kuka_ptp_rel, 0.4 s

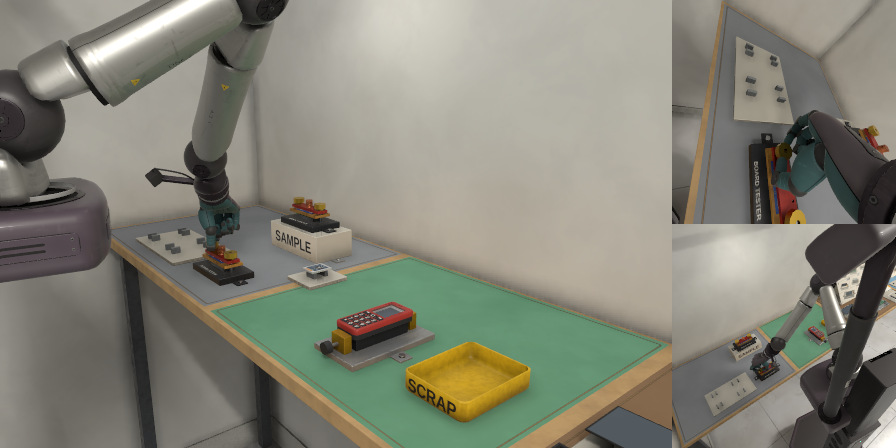R joints 10 62 50 121 39 -19 -98, 369 294 42, 0 0 -100, 38 93 0, 11, tips 17 28 106, 18 64 108, 7 44 72, -10 40 64, -21 40 57. Torso joints 775. Base. Camera 114 -811 379, 42 87 -25, 90 -44 -1

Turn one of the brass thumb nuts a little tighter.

PTP_REL {A1 0.37, A2 1.99, A3 2.52, A4 1.58, A5 0.52, A6 -8.60, A7 5.45}
GRIP(0.0)
SET_thumb({thumb_x 0.2, thumb_y 4.2, thumb_z -4.0})
SET_index({index_x 0.9, index_y -3.6, index_z -4.9})
SET_middle({middle_x 0.1, middle_y 0.1, middle_z -4.7})
SET_ring({ring_x 0.1, ring_y -0.1, ring_z -4.3})
SET_little({little_x -0.1, little_y 0.1, little_z -2.4})
